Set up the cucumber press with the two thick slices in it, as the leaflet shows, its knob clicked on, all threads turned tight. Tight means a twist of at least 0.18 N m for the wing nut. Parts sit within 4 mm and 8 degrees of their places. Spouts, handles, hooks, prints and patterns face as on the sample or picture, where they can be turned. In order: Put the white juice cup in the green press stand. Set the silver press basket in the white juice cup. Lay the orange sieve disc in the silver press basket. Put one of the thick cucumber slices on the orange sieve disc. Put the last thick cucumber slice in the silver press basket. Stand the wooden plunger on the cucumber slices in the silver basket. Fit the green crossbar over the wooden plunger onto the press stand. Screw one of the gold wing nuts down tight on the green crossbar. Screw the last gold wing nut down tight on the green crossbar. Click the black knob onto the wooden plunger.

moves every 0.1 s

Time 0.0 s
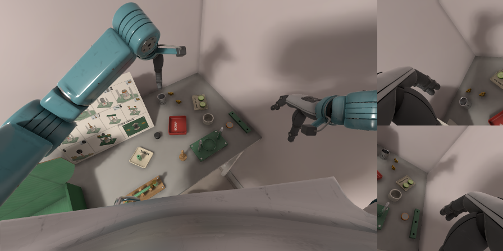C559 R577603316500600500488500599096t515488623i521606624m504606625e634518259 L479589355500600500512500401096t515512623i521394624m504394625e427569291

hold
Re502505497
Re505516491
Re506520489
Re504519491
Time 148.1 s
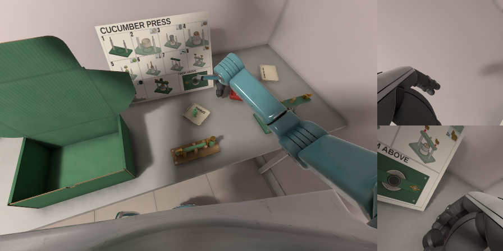C559 R538623370500600500529500596027t515523624i522565626m504566625e576588289 L472488359505590543489543411096t515512623i521394624m504394625e424509293

R536467483t501513497i499491497
R541471480t501515497i499490497m500496498
R543474479e540494486
R544476479e540491484
R545477479
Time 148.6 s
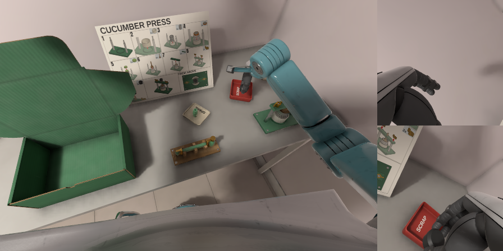C559 R559607359500600500529500596027t515523624i521565626m504565625e595585283 L472488359505590543489543411096t515512623i521394624m504394625e424509293

R545478479
R544478478
R544478478
R545479479
R544484479
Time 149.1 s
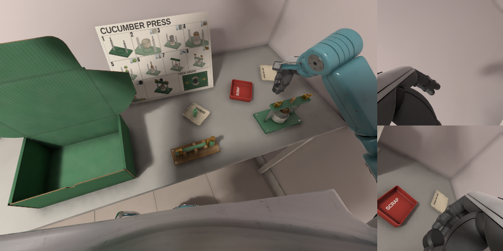C559 R580597349500600500529500596027t515523624i521565626m504565625e614579270 L472488359505590543489543411096t515512623i521394624m504394625e424509293

R540490481
R528501487
R514510493
R505510498
hold
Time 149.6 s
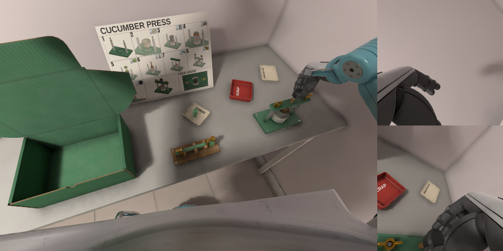C559 R595596342500600500529500596027t515523624i521565626m504565625e622575260 L472488359505590543489543411096t515512623i521394624m504394625e424509293

hold
hold
R500501500501501500500
R500504500501501502500
R500505501501500502500
R499505501
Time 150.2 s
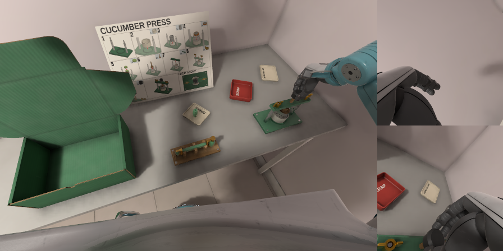C559 R595598342498600501530499595027t515523624i521565626m504565625e622576259 L472488359505590543489543411096t515512623i521394624m504394625e424509293

R499506500500500501500
R499506500
R500506500
R500506500
R500504500
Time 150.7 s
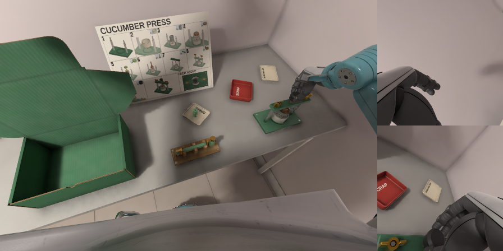C559 R595601342497600501530500595027t515524624i521565626m504566625e621577257 L472488359505590543489543411096t515512623i521394624m504394625e424509293

R500502500
hold
hold
hold
Rt501523494i499484495m501494499
Rt503532489i499478492m501491497
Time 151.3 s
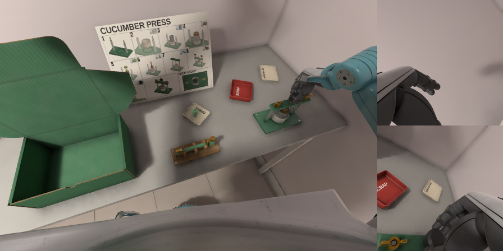C559 R595601342497600501530500595026t514524624i521565626m504566625e621577257 L472488359505590543489543411096t515512623i521394624m504394625e424509293

R500502500t503533488i499477491m501490496
R500504500t504533488i499476491m501489496
R500506500
R500507500
R500509499
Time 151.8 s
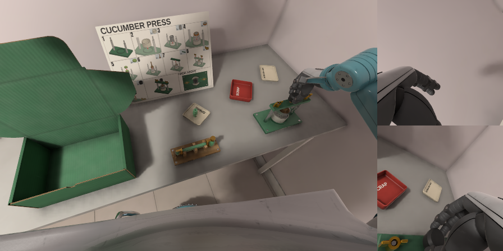C559 R595602343498600502530499595025t514524624i525564626m505566625e621578257 L472488359505590543489544411096t515512623i521394624m504394625e424509293

R500510499
R500510499
Rt506534488
hold
hold
R499506499
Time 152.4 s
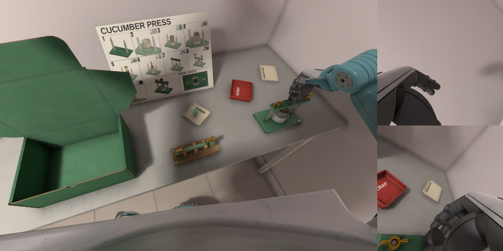C559 R595602343498600502530499595025t514524624i525563626m505566625e621578257 L472488359505590543489544411096t515512623i521394624m504394625e424509293

R499502499
R500500500
R500498500
R500498499t507534487i495477490
hold
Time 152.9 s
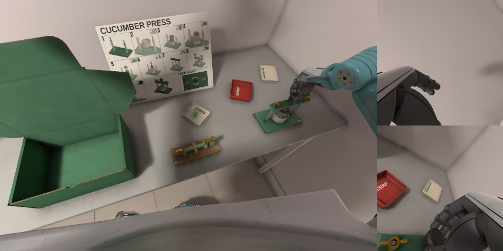C559 R595601342497600501530500595025t515524624i523564626m505566625e621577257 L472488359505590543489543411096t515512623i521394624m504394625e424509293

hold
hold
hold
R499500500
Rt501518495i500487496m500495498
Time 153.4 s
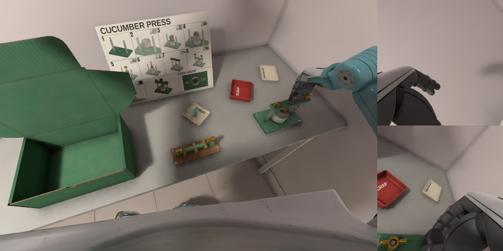C559 R595601342497600501530500595025t518524624i520565626m504564625e621577257 L472488359505590543489543411096t515512623i521394624m504394625e424509293

Rt499500500i500499500m500499500
Rt500499500i500501500m500501500
Rt500499500i500501500m500502500
Rt500499500i500502500m500502500
Rt501498500i500502500m501503500
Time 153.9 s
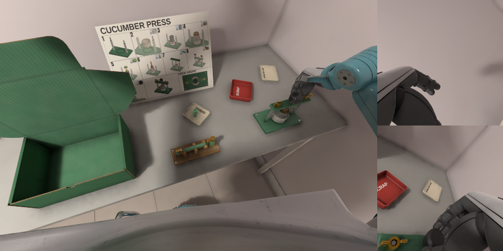C559 R595601342497600501530500595031t518522625i520568626m504567625e621577257 L472488359505590543489543411096t515512623i521394624m504394625e424509293

Rt499494500i500508500m501508500
Rt498497500i501506500m500507500
Rt498499500m500504500
Rt498501500
R500498500t499501500
